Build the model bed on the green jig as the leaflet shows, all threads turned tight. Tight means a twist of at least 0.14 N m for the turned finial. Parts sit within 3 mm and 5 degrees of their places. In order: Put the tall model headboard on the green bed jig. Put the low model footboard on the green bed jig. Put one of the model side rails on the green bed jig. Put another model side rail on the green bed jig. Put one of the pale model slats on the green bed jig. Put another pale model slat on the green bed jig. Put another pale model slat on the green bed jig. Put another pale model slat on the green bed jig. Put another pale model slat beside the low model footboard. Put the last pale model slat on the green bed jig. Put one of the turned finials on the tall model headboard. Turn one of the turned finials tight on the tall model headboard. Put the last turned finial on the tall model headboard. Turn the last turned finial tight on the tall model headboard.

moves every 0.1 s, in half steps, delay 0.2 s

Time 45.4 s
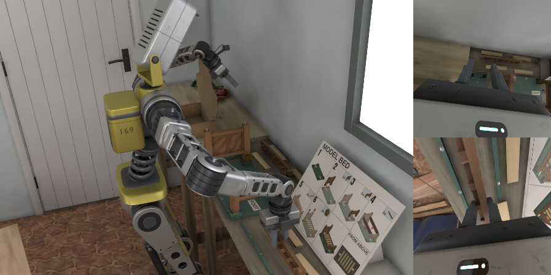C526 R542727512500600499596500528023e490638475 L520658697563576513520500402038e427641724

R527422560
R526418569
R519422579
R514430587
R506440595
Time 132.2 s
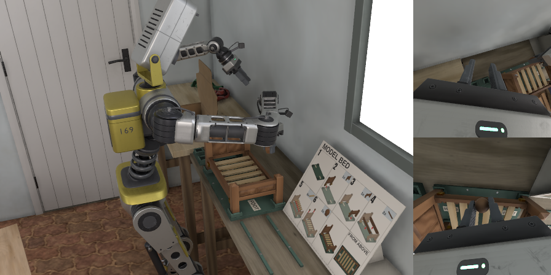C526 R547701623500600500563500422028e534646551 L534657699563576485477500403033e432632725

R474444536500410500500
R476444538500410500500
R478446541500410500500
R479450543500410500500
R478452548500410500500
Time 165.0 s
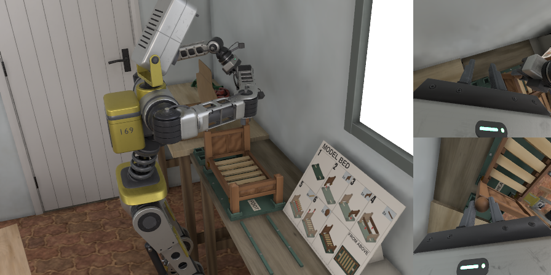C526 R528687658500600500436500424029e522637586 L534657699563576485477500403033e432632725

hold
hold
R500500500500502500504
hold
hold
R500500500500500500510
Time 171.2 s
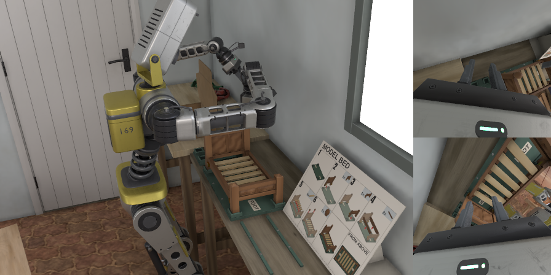C526 R534676628500600500464500407042e534634559 L534657699563576485477500403033e432632725

R522514394500434500500
R523518396498432501503
R524522398498432501500
R524528398500430500500
R524532398500430500500
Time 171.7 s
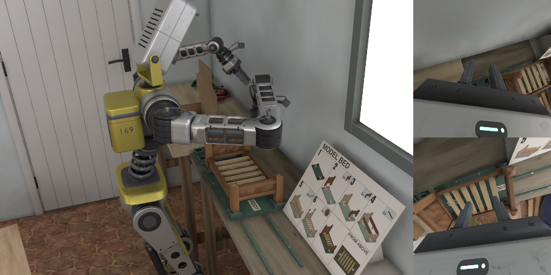C526 R540680599500600500525500403045e535637531 L534657699563576485477500403033e432632725

R522536400498428501500
R521538401500428500500
R519540402500430500500
R516540401499430498500
R513542400499430498500
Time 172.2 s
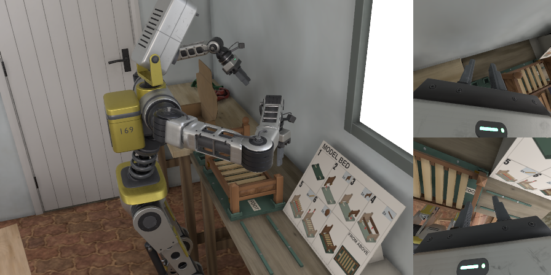C526 R545690572500600500579500439045e525641505 L534658699563576485477500403033e432632725

R511542399498432501500
R507540400498434501500
R503538400500436500500
R500536399500438500500
R498534398500440500500
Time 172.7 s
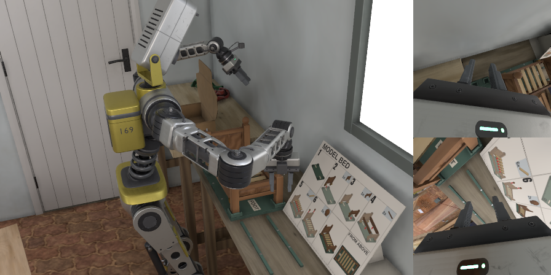C526 R548701544500600500600500497045e509641487 L534657699563576485477500403033e432632725

R493534397500440500500
R490532396500442500500
R490528396500444500500
R489526397500444500500
R486526396498444501500
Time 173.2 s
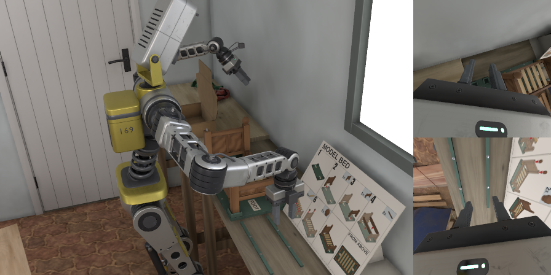C526 R546710516500600500587500549045e492637476 L534657699563576485477500403033e432632725

R486528396500446500500
R486528396499446498500
R483528399499444498500
R483526405500446500500
R488524427498454501500
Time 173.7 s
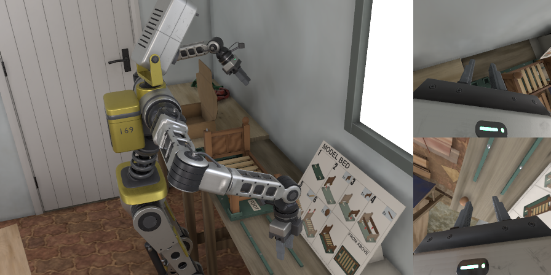C526 R542717488500600500552500585045e480632471 L534657699563576485477500403033e432632725

R491520452498464501500e494506496
R495512478500478500500
R500504494
hold
hold
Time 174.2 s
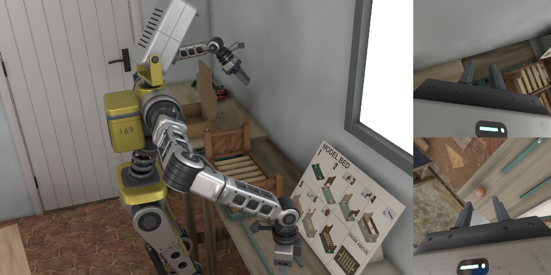C526 R540722474500600500523500597045e477632471 L534657699563576485477500403033e432632725

R494518502498502501500
R488540503
R490556502500502500500
R496558500
R500548500
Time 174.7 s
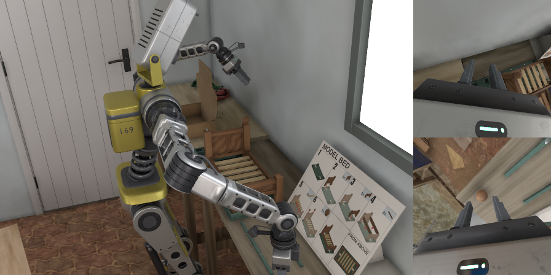C526 R538728474500600499524501597045e478632471 L534657699563576485477500403033e432632725

R500534500
R500518500
hold
hold
R500498500500500500460
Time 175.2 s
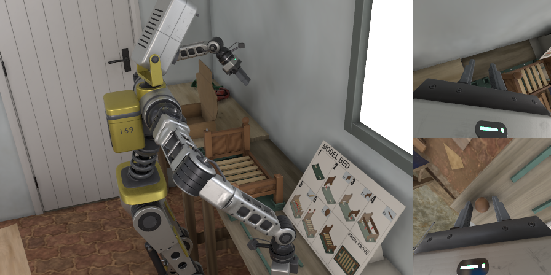C526 R538738474500600500524500597045e483636472 L534657699563576485477500403033e432632725

R500500500500500500460
R500500500500500500471
hold
R500496500
R500484500
R500470500
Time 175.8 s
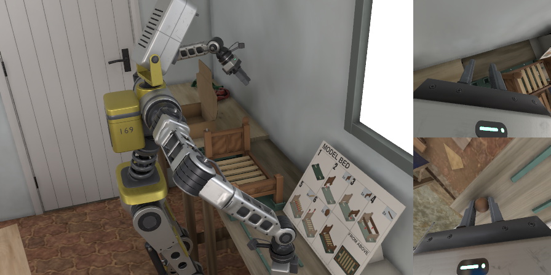C526 R538738474500600500524500597028e483636472 L534657699563576485477500403033e432632725

R500464500
R500468500
R500482500
hold
hold
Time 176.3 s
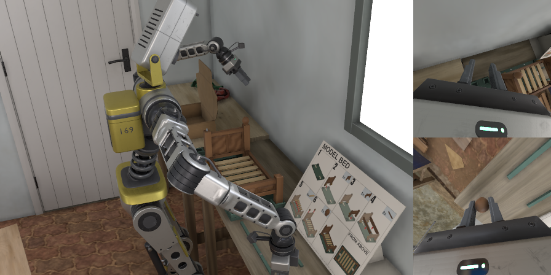C526 R538731474500600500524500597028e480633471 L534657699563576485477500403033e432632725

hold
R508500525
R516500552500498500500
R522496577500494500500
R523492594500494500500
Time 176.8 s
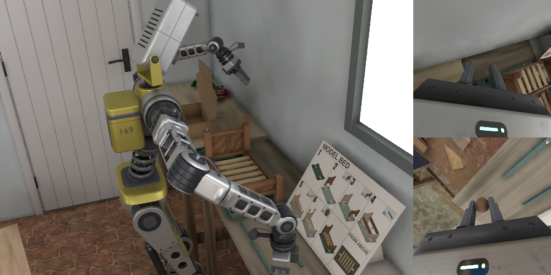C526 R539730478500600500524500597028e480633471 L534657699563576485477500403033e432632725

R518486603500494500500
R510482606500492500500
R503478604500492500500
R497474605500492500500
R490468603502490499500
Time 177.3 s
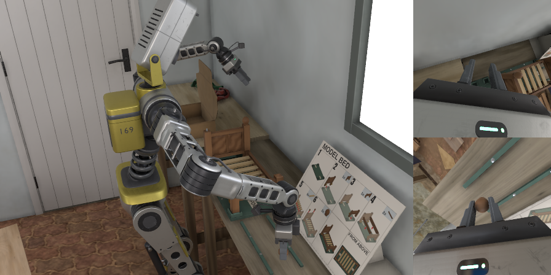C526 R544727504500600499517501598028e487637474 L534657699563576485477500403033e432632725

R482466600503490501500
R477462598501490502500
R474460597500490500500e541504522
R471458594500490500500e543506526
R466456591500488500500e544508528
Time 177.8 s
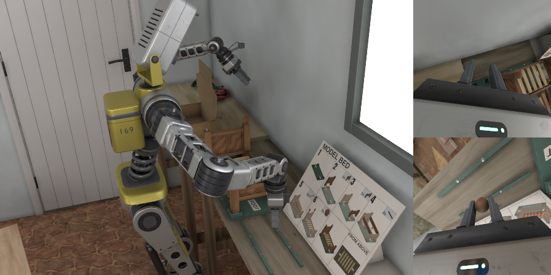C526 R540717531500600500509500600028e495640477 L534657699563576485477500403033e432632725

R461458591501488502500
R463454590501488502500
R462452588501488502500
R462452587500488500500
R462452587500488500500
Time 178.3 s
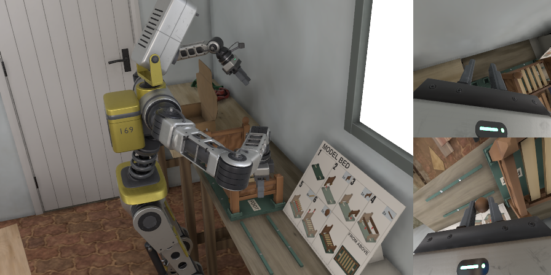C526 R530705556500600499498501600028e508642486 L534657699563576485477500403033e432632725

R460452587501488502500e563492576
R458452588503486501500
R458454588500486500500
R456456589500488500500
R456460589500488500500
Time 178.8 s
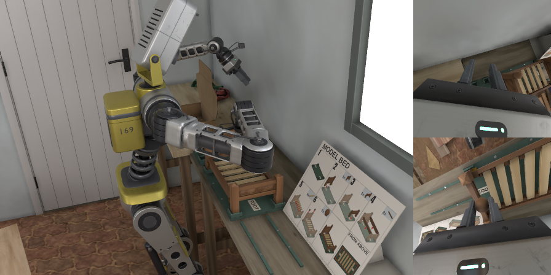C526 R520692579500600500486500599028e525642505 L534658699563576485477500403033e432632725

R454462590503488501500
R455464591501488502500
R455468591500488500500
R453470592502488499500
R453472592502490499500
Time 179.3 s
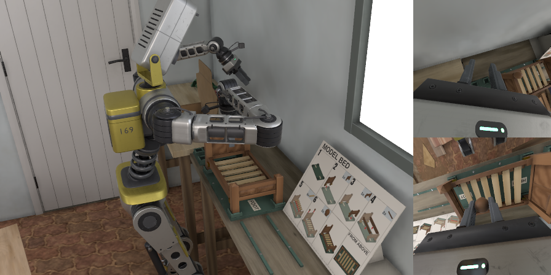C526 R508681604500600499475501597028e535638535 L534657699563576485477500403033e432632725

R454474594501490502500
R452480595501488502500
R452486595502486499500
R453496592502486499500
R459508586502486499500
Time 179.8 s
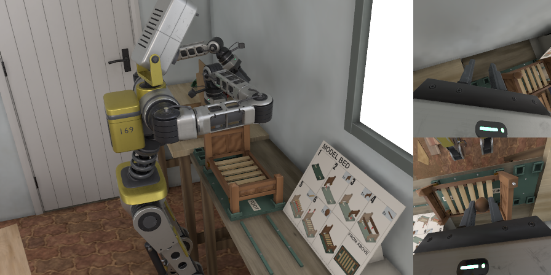C526 R495675629500600499465501594028e532633566 L534658699563576485477500403033e432632725

R471520561502488499500
R483528533502490499500
R494522513
hold
hold
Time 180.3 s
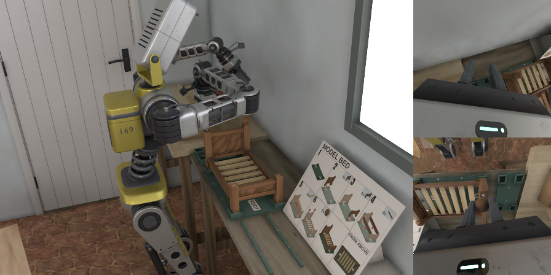C526 R487679646500600500455500589028e524632584 L534657699563576485477500403033e432632725

hold
R500510500501502502500
R500520500
R500522500501502502500
R500518500
R500516500
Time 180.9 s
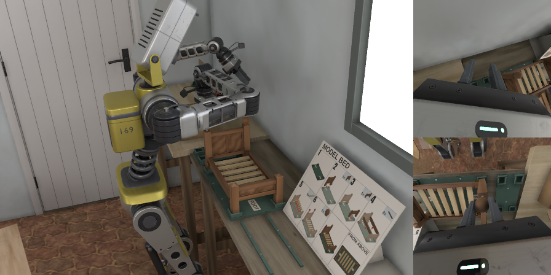C526 R487681646500600500456500590028e524634584 L534657699563576485477500403033e432632725

R500516500
R500510500
hold
hold
R500504500
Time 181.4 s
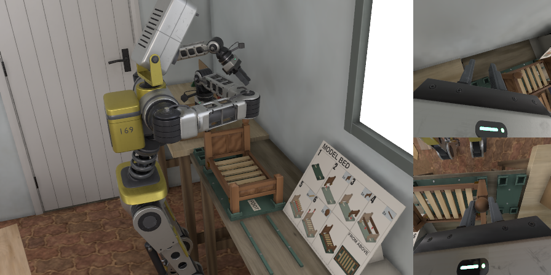C526 R487685646499600501456499590028e524636584 L534657699563576485477500403033e432632725

R500508500500508500500
R500506500498546501500
R500502500498588501500
R500502500498610501500
R502502499498614501500
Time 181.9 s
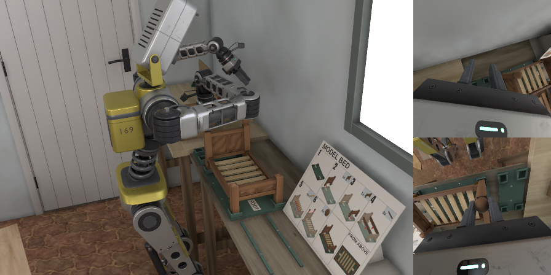C526 R487686646499600500477500597028e524637584 L534657699563576485477500403033e432632725

R502502499498614501500
R502502499498612501500
R502502499498612501500
R501502497498614501500
R501502497498614501500e497510503
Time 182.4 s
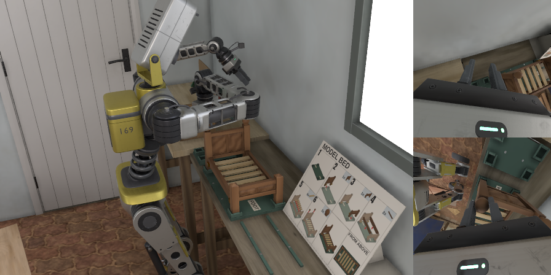C526 R487686646499600501573500569028e524637584 L534657699563576485477500403033e432632725

R500502500496614501500
R500502500496612501500
R500502500498612501500
R499502498498614501500
R499502498498614501500
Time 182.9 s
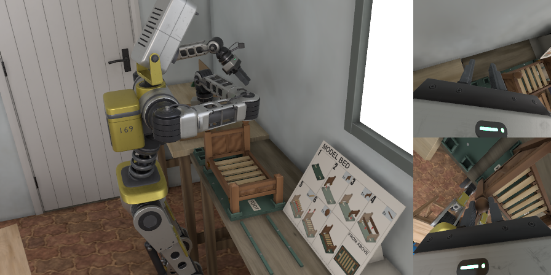C526 R487686646499600501596501471028e524638584 L534657699563576485477500403033e432631725

R500502500498612501500
R500502500498612501500
R500502500498612501500
R500502500498614501500
R500502500498614501500
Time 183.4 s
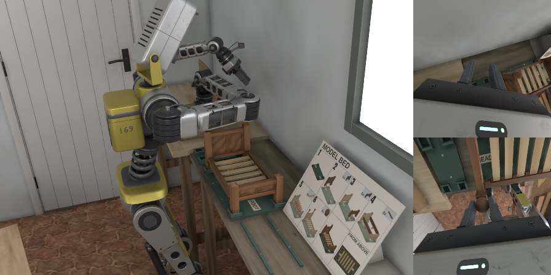C526 R487686646500600501523501403028e524639584 L534657699563576485477500403033e432631725

R500502500498606501500
R499502498498566501500
hold
hold
R500502500498500501500
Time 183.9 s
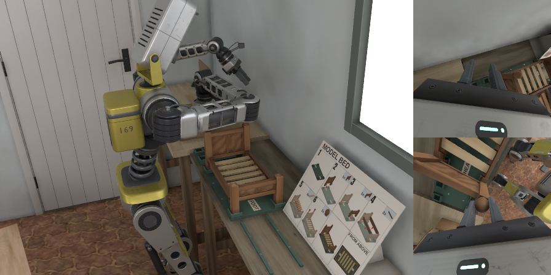C526 R487686646500600501444500417028e524639584 L534657699563576485477500403033e432631725

hold
R500502500498500501510
R499502498498500501509
hold
R500500500
R500500500501492502500
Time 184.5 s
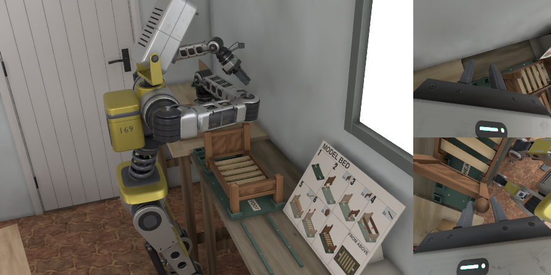C526 R487687646500600500444500417037e523639584 L534657699563576485477500403033e432631725

R500500500501454502500e500506500
R500500500502416499500
R500500500502396499500
R500500500500392500500
R500500500500392500500
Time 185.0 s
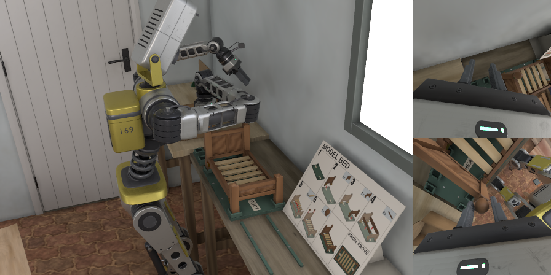C526 R487687646499600500473500404037e524640584 L534658699563576485477500403033e432632725

R500500500502392499500
R500500500502392499500
R500500500502392499500
R500500500500392500500
R500500500500392500500
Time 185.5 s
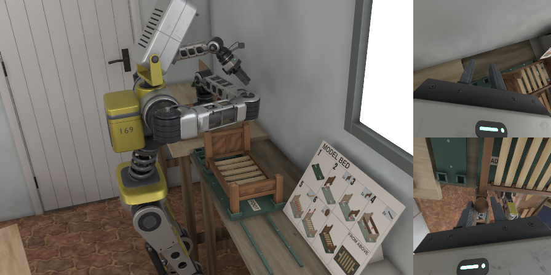C526 R487687646499600500567501425037e524638584 L534657699563576485477500403033e432632725

R500500500500392500500
R500500500502392499500e500502500
R500500500502392499500
R500500500500392500500
R500500500500392500500
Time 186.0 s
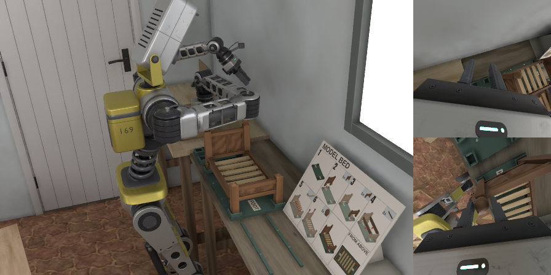C526 R487687646500600500599500516037e524637584 L534658699563576485477500403033e432632725

R500500500500392500500
R500500500500390500500
R500500500500392500500
R500500500501392502500
R500500500501392502500
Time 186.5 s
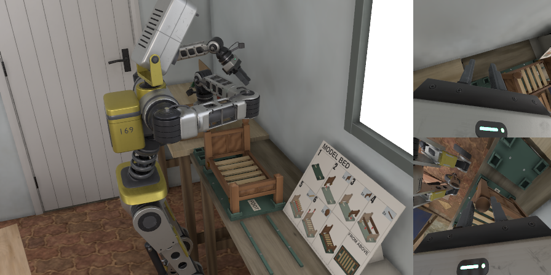C526 R487687646500600500539500592037e524636584 L534657699563576485477500403033e432632725

R500500500502392499500
R500500500502392499500
R500500500500392500500
R502500499500392500500
R500500500502392499500e500504500
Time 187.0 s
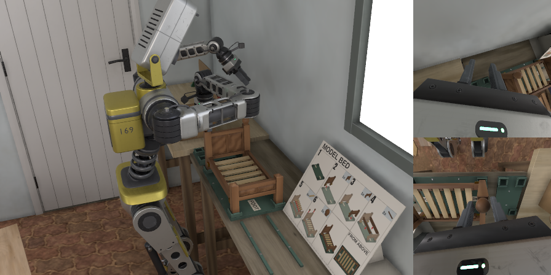C526 R487687646499600500443499582037e524635584 L534657699563576485477500403033e432632725

R500500500502392499497
R500500500500392500500
R500500500500398500500
R500500500500436500500
R500500500500476500500
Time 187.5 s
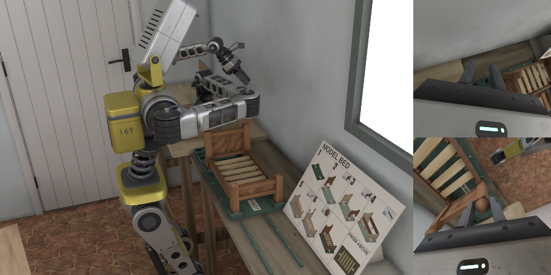C526 R487687646499600500400499496034e524636584 L534657699563576485477500403033e432632725

hold
R500500500500500500491
hold
hold
hold
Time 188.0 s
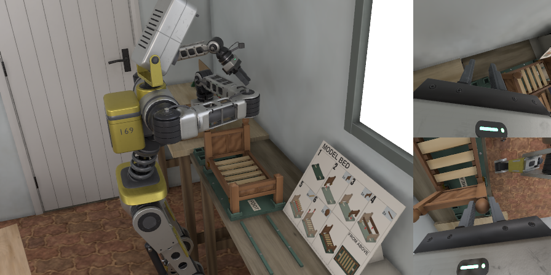C526 R487687646499600500405499468029e524635584 L534657699563576485477500403033e432632725

R500500500500508500496
R500500500500546500500
R500500500500588500500
R500500500500608500500
R501500502500610500500e500504500
R503500501498612501500
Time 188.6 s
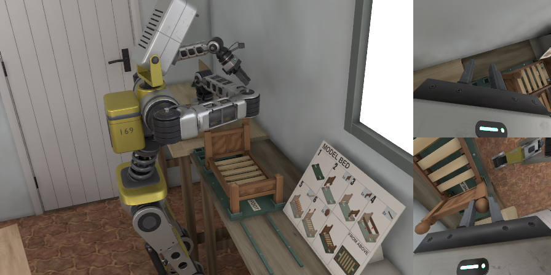C526 R487687646499600500400499500029e524635584 L534657699563576485477500403033e432632725

R502500499498612501500
R502500499498612501500
R502500499498612501500e501506497
R503500501497612499500
R502500499497610499500
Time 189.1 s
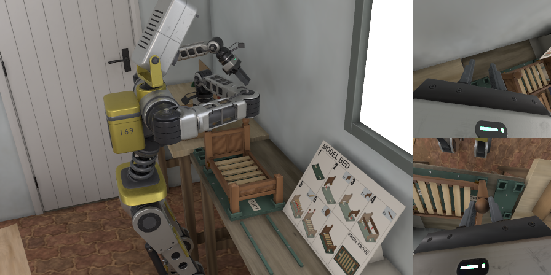C526 R487687646499600500449499586029e524636584 L534657699563576485477500403033e432633725

R502502499497610499500
R502500499498612501500
R502500499498612501500e501506497
R502500499497612499500
R502500499497612499500
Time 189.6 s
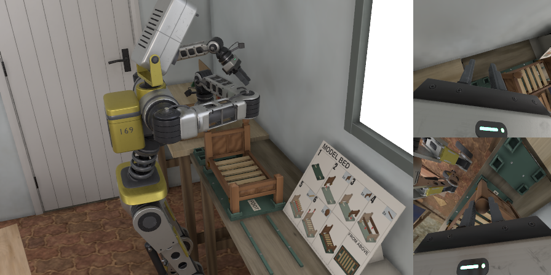C526 R487687646499600501548500588029e524636584 L534657699563576485477500403033e432632725

R500500500498610501500
R500500500498610501500
R499500498498612501500
R499500498500612500500e501510497
R497500499500610500500
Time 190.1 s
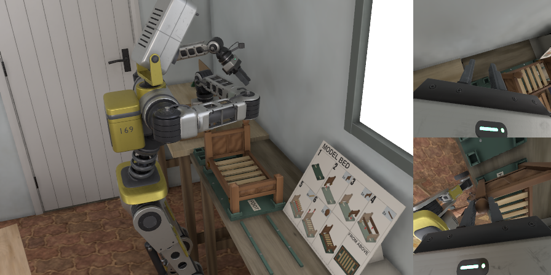C526 R487687646499600500600501504029e524637584 L534658699563576485477500403033e432632725

R498500501498610501500
R498500501498612501500
R497500499498612501500
R497500499500610500500
R497500499500610500500
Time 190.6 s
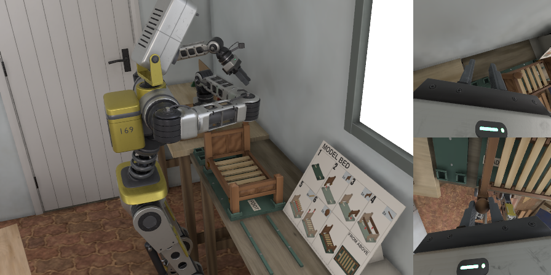C526 R487687646499600500555501416029e524639584 L534658699563576485477500403033e432632725

R497500499498612501500
R498500501498612501500
R498500501498604501500e498512501
R497500499500564500500
R499500498500524500500
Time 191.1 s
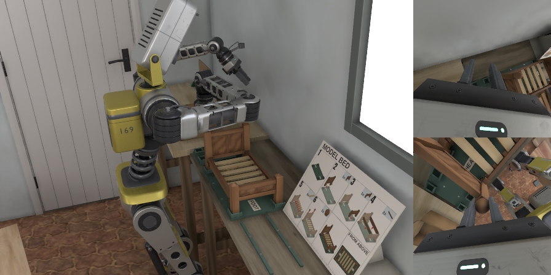C526 R487687646500600500456500410029e524639584 L534658699563576485477500403033e432632725

hold
hold
R498500501500500500510
R498500501500500500508
hold
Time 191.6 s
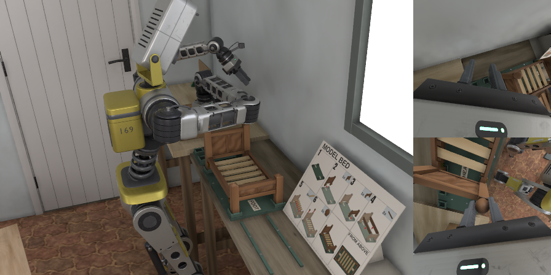C526 R487687646500600500432500426029e524641584 L534658699563576485477500403033e432632725

hold
R502500499498492501500
R502500499500452500500
R500500500500412500500
R500500500500392500500
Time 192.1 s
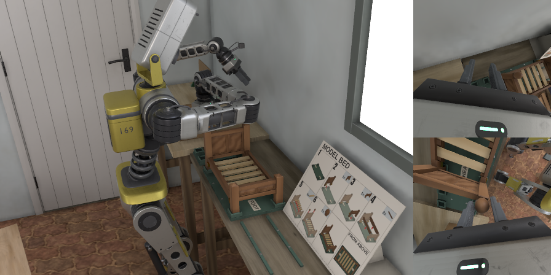C526 R487687646500600500434500425037e523641584 L534657699563576485477500403033e432632725

R500500500500388500500
R500500500503386501500
R500500500503386501500
R500500500502388499500
R500500500500388500500
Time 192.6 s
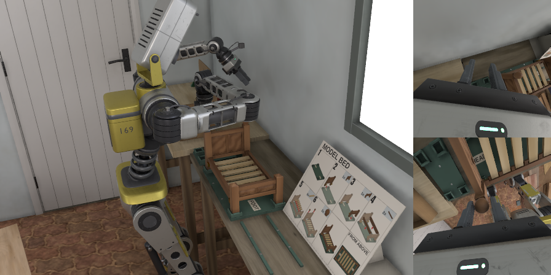C526 R487687646499600500522500402037e524639584 L534657699563576485477500403033e432632725

R500500500500388500500
R501500502502388499500e500502500
R500500500502386499500
R500500500500386500500
R500498500500388500500
